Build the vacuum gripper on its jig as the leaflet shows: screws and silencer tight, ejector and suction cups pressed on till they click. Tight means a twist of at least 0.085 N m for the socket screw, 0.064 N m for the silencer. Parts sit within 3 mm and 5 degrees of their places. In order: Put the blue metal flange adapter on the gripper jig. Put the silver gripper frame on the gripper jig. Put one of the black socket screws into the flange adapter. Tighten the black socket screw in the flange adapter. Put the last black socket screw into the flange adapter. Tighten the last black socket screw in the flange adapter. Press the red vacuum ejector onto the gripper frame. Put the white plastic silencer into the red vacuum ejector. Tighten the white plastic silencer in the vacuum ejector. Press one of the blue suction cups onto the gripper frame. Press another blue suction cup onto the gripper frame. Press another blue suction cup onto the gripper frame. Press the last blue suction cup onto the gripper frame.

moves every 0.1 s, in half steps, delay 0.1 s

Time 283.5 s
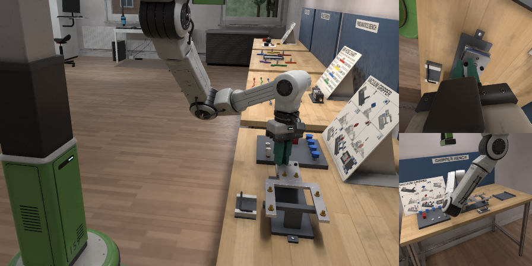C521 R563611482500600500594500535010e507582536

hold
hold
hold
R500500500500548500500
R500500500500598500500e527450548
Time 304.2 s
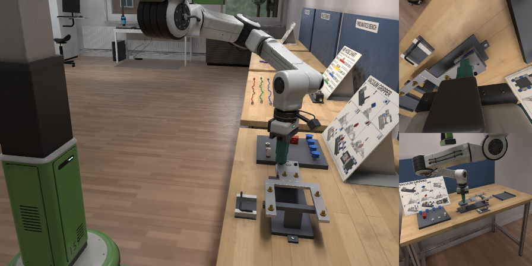C521 R562611482500600500558500581000e538523556

R503500500
R503496500
R500494500
R500496500
hold
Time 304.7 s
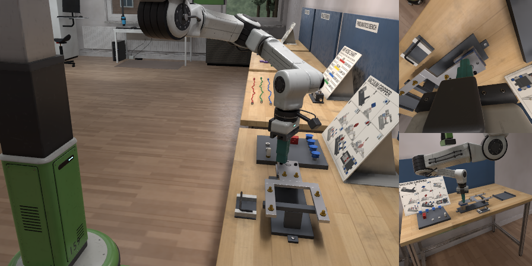C521 R563610482500600500559500581000e538523556

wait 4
R498502499
hold
hold
hold
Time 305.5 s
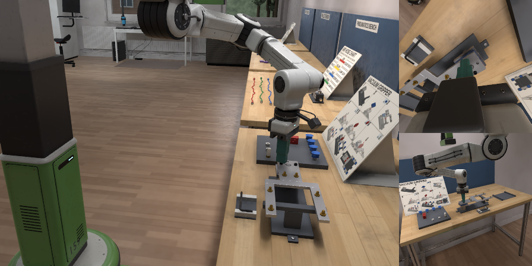C521 R563610482500600500559500581000e538523556

R502492507
R504484517500496500540e484498512
R509484532500476500540
R514488544500450500540
R521490561500424500540
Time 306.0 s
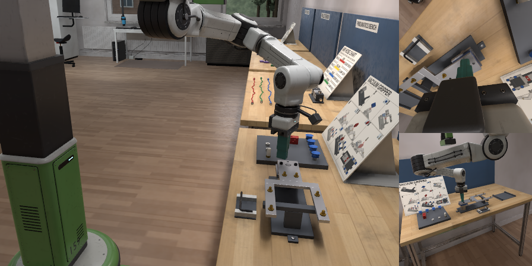C521 R563608485500600500556500583000e534523558

R525494572500406500537
R527496582500398500500
R529498589500396500500
R533500593500398500500
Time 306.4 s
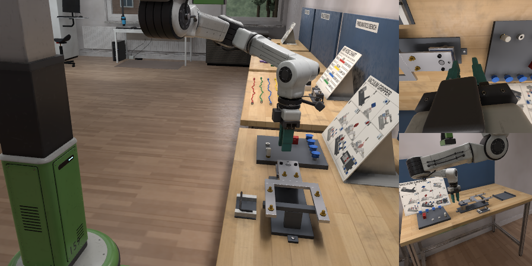C521 R569606501500600500490500599036e523525566

R533502593500398500500e459508517
R530504593503398500500
R530506593503398500500
R530508593500398500500
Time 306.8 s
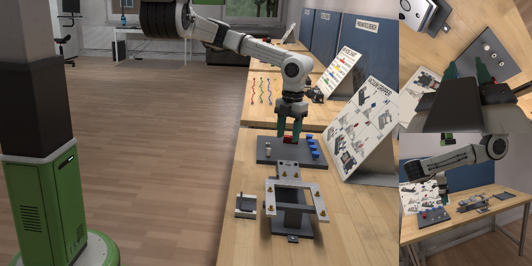C521 R576606521500600500423500564046e513527570

R530508593500398500500
R532510591501398498500e489512501
R530512590501398498500e496510499
R527514585500398500500e501516496
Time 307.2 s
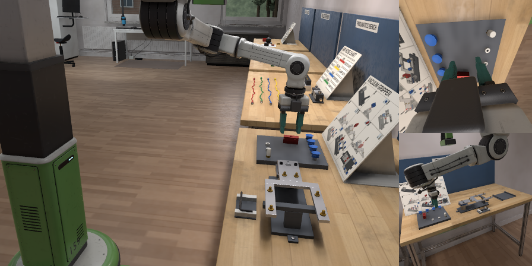C521 R583608541500600500400500493046e508531571

R525516575500398500500e507520492
R523514562503398500500e508518491
R516516549503400500500e509514492
R511516530501416498500
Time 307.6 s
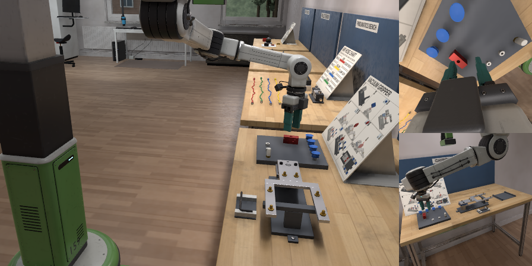C521 R589612557500600500433500426046e509535569

R507514517500438500500
R503508508500466500500
hold
hold
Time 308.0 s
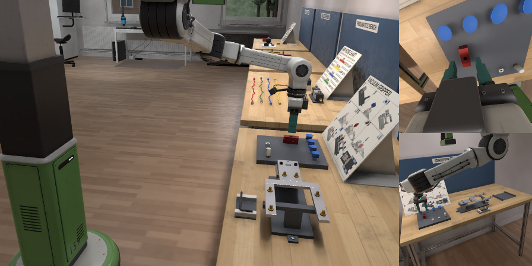C521 R591614562500600500475500403046e510538568

hold
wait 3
R500498497
hold
hold
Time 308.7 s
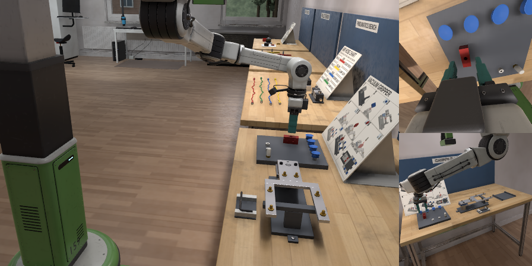C521 R591614562500600500475500403046e510538568

hold
R500520500
R499542502
R500550500
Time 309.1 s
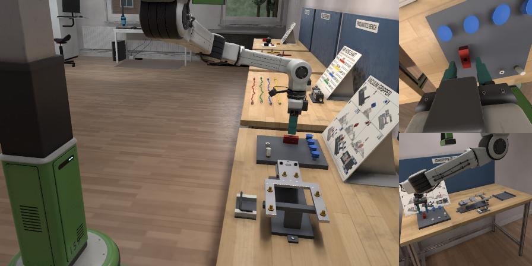C521 R591617561500600500475500403046e510539568

R499542502
R500532500
R500518500500498500460
R500508500500498500460
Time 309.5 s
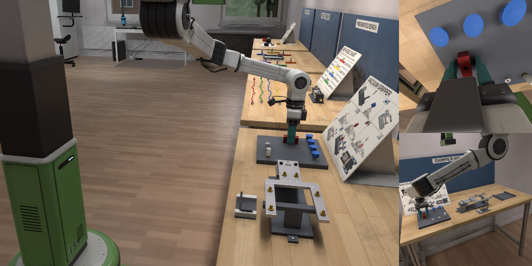C521 R591626562500600500475500403046e511544565

R500502500501500498460
hold
R500498500500500500462
hold
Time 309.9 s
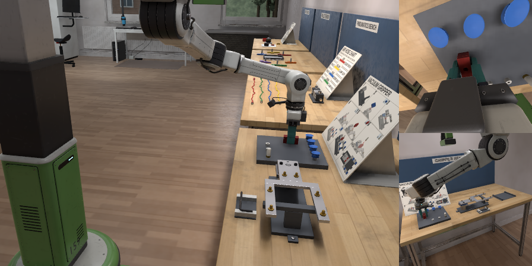C521 R591626562500600500475500403029e511544565

hold
hold
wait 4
R498486499
R498472493e496480510
